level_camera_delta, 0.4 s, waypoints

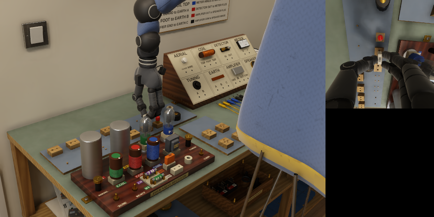R -33 588 1142, 0 100 -1, 69 -1 -72, 7, tips 0 -15 176, 15 14 178, -15 14 178. Base. Camera 670, 2 44 90, 100 -4 0

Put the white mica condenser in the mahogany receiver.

R524386438499500500493t500512495i500490496m500490497 B500500500
